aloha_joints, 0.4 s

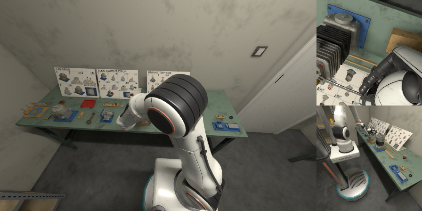R joints -54 21 125 -99 61 -55, 554 244 1028, 94 -34 5, 6 3 -100, 0, tips 22 54 177, 33 73 178, 10 75 179, -14 61 80, -31 59 73. Torso joints 569. Base. Head 3 49. Camera 18 162 1632, 65 3 -76, 5 -100 0
[-0.940, 0.374, 2.177, -1.734, 1.063, -0.962, 0.00, 0.022, 0.054, 0.177, 0.033, 0.073, 0.178, 0.010, 0.075, 0.179, -0.014, 0.061, 0.080, -0.031, 0.059, 0.073, 0.569, 0.000, 0.000, 0.000, 0.054, 0.863]

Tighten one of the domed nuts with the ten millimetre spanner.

[-0.903, 0.344, 2.234, -1.836, 0.995, -0.897, 0.00, 0.022, 0.064, 0.174, 0.033, 0.070, 0.177, 0.009, 0.069, 0.176, -0.015, 0.061, 0.081, -0.030, 0.059, 0.074, 0.569, 0.000, 0.000, -0.001, 0.056, 0.864]
